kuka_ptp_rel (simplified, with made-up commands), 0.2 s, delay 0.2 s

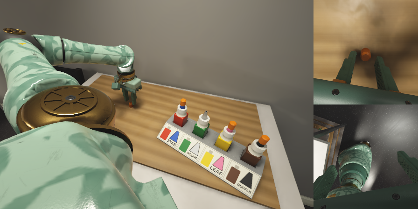R joints 144 70 -113 123 -109 122 -158, 366 -319 267, 0 1 -100, -22 -98 -1, 110. L joints 84 113 -96 107 114 -84 -131, 240 601 50, 0 0 -100, -51 86 1, 34. Torso joints 314. Base. Head 63 42. Camera 113 75 497, 33 66 -67, 89 -45 0

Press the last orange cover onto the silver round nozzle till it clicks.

R: PTP_REL {A1 -0.04, A2 -0.07, A3 0.01, A4 -0.03, A5 0.03, A6 -0.04, A7 0.04}
L: PTP_REL {A1 -0.12, A2 -0.37, A3 -0.53, A4 -0.49, A5 -0.18, A6 0.62, A7 -0.39}
